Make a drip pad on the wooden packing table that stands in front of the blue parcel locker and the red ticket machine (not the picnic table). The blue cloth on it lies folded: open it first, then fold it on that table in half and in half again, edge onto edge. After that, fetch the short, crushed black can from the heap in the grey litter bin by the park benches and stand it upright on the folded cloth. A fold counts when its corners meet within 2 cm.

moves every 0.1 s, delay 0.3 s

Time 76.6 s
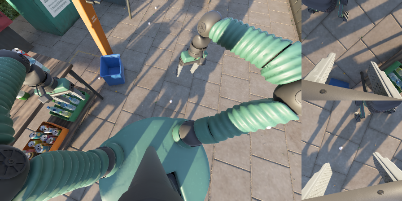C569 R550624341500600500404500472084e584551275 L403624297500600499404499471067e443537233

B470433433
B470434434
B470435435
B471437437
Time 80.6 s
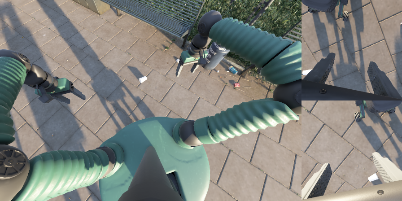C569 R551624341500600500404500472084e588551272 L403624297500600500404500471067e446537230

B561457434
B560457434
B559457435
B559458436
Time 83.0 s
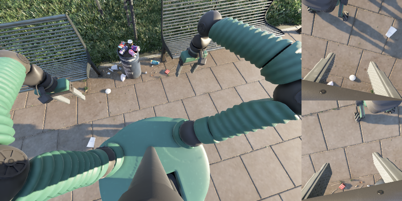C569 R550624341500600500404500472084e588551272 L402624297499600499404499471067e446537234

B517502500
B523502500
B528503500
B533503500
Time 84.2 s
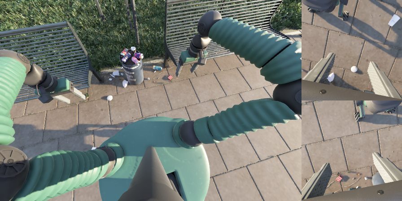C569 R550624341500600500404500472084e590551271 L402624297499600500404499471067e447537233

B568507500
B570507500
B571507500
B572507500
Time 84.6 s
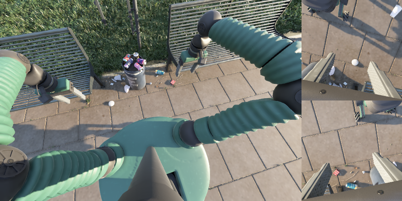C569 R550624341500600500404500472084e590551270 L403624297499600500404499471067e448537232

B573508500
B573508500
B573508500
B573507500
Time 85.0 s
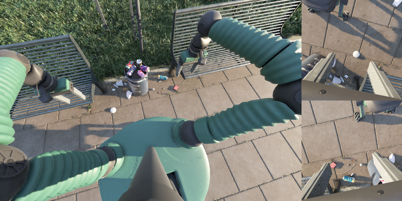C569 R550624341500600500404500472084e588551273 L403624297499600500404499471067e446537235

B572507500
B570507500
B568508500
B566507500
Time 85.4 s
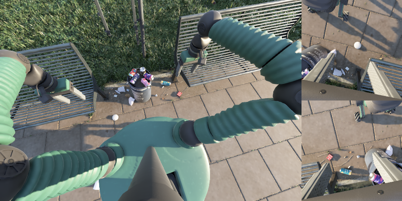C569 R550624341500600500404500472084e590551270 L403624297500600500404500471067e448537231

B563507500
B560506500
B557506500
B554506500
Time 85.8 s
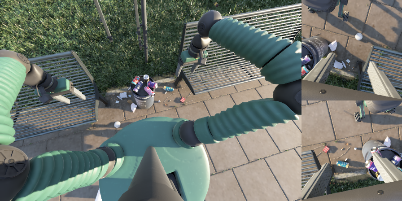C569 R550624341500600500404500472084e590551270 L403624297500600500404499471067e448537232

B549506500
B545505500
B540504500
B535503500
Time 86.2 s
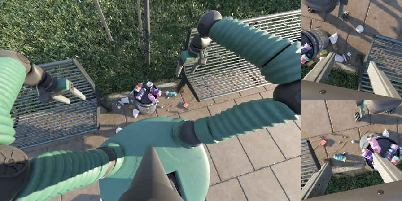C569 R550624341500600500404500472084e590551270 L403624297500600500404499471067e448537232

B530503500
B525503500
B520502500
B514501501
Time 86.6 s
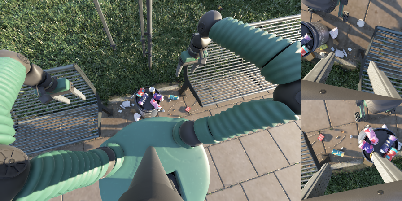C569 R551624341500600500404500472084e590551271 L403624297500600500404500471067e448537233

B508501501
hold
hold
hold
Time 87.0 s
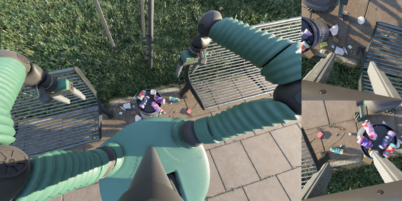C569 R551624341500600500404500472084e589551272 L403624297500600499404499471067e447537234

hold
hold
hold
R500504499e500505500 L500504498e499505500
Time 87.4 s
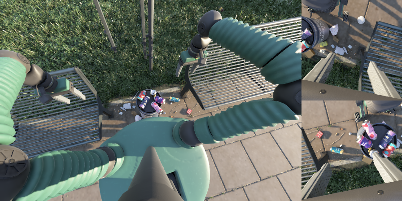C569 R550624341500600500404500472084e588551274 L403624297499600500404499471067e447537235

R500511498e500513500 L500512498e499513500
R500519498e500520500 L500520499e499520500
R500525499e500523501 L500525500e497522500
R500526499e500523501 L499526499e497522500
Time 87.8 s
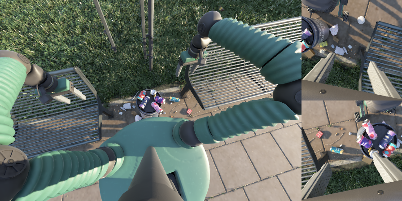C569 R550625341500600500404500472084e588551274 L403624297499600500404499471067e446537235

R500523499e500522501 L499523498e499522500
R500519499e500522500 L500519498e500522500
R500519499e500522500 L500519499e500522500
R500518499e500522500 L500519499e500522500
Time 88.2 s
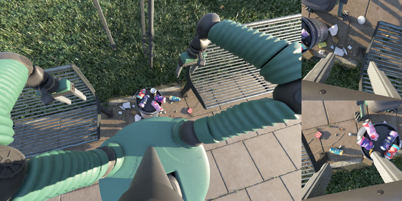C569 R550626341500600500404500472084e589550273 L402626297499600500404499471067e445536235

R499513499e499521499 L500514499e503521500
R499505499
R500500498 L500500499
hold
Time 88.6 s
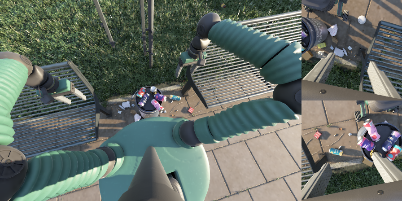C569 R550625341500600500404500472084e589550274 L403625297500600500404499471067e446536235

hold
hold
R495507502500501500508
R489516506
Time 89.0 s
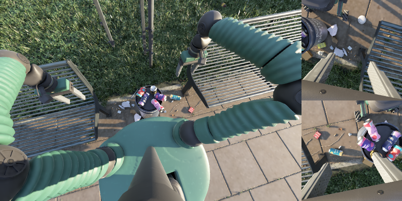C569 R550624341500600500404500472084e588551273 L402624297499600500404499471067e446537235

R481529513500502500500
R474540518500503500500e490507534
R470547521501504500500e489512541
R468549522501505500500e488516544
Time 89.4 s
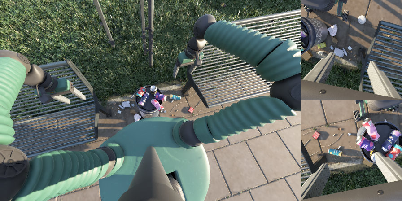C569 R546631344500600499404500473092e586551279 L402624297499600500404499471067e446537235

R468549521501505500500e486520546
R467549521501504501500
R467550522502504501500
R468550522502504500500
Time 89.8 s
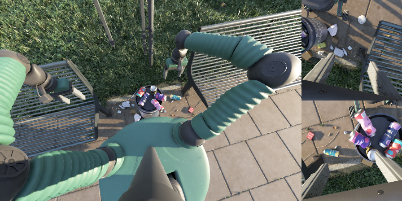C569 R533652353501600499402501480092e581558298 L403624297499600500404499471067e447537235

R469550521502504500500e478534540
R470551520502504501500
R474554518
R479556515
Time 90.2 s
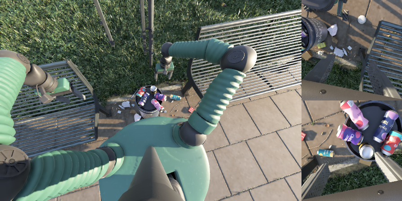C569 R522671361501600499401501485092e574566311 L403624297499600500404499471067e447537235

R483557512501501500500e480542524
R486554510e482542520
R490542507e486532513
R493527504e492521507
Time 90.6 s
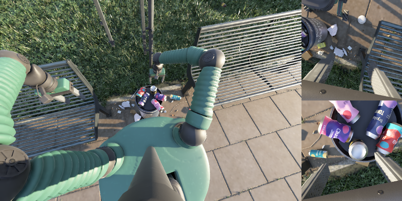C569 R511697368500600499401500488092e562587327 L403624297499600500404499471067e447537235

R497512502e496512504
R500503500e499504501
hold
hold
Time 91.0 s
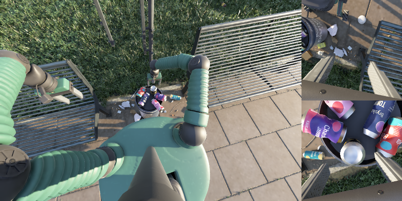C569 R507710370500600499401500488092e558596331 L403624297499600500404499471067e447537235

hold
hold
hold
R500498500
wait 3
R500513499500500500496
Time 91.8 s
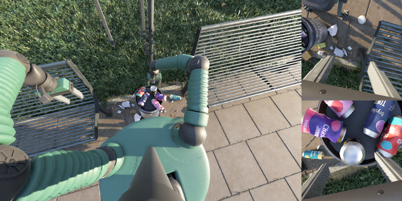C569 R508710371500600500401500489092e557596331 L403624297500600500404499471067e447537235

R500528498
R500538498
R501540498501500500496
R500539498e493530504
R500534499
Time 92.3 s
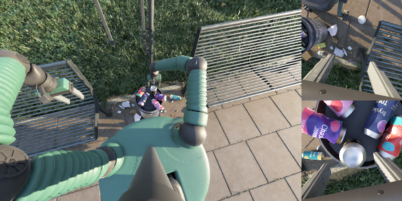C569 R507716371500600500401500489088e556600332 L403624297500600500404499471067e447537235

R501526500
R500517500
R500508500
hold
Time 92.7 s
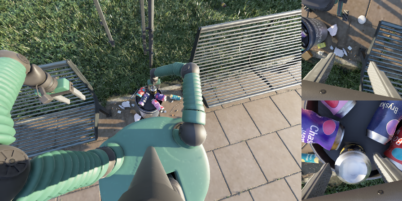C569 R508733370500600500401500489084e553612334 L403624297500600500404499471067e447537235

hold
R500498499500500500496
R500498499
R500498499500500500496
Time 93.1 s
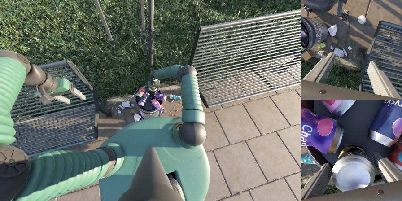C569 R508738370500600500401500489084e552616334 L403624297500600500404499471067e447537235

hold
R500498500500500500496
hold
R500499499500500500496
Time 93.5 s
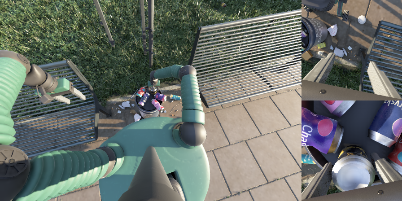C569 R508738370500600500401500489076e551616334 L403624297500600500404499471067e447537235

hold
R501499499500500500496
hold
hold
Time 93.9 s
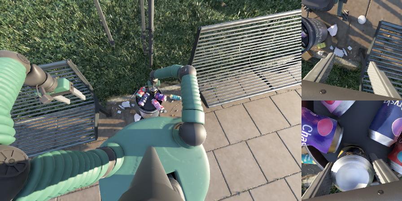C569 R508738370500600500401500489068e551616334 L403624297500600500404499471067e447537235

R500498499500500500506
hold
hold
R500499500
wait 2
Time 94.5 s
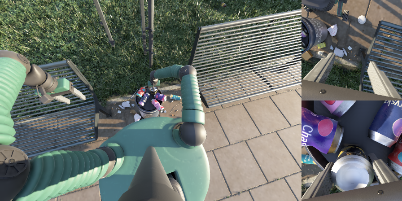C569 R508738370500600500401500489067e552616334 L403624297500600500404499471067e447537235

R500490499 L504501501498498497523
R500480499 L509504503496494493500
R500465499e510476498 L516509507494490487500
R500452499e514469496 L522514510491486483500
R498445498499499503500 L525516512489484480500
R494446495498499506500 L527517513489483479500
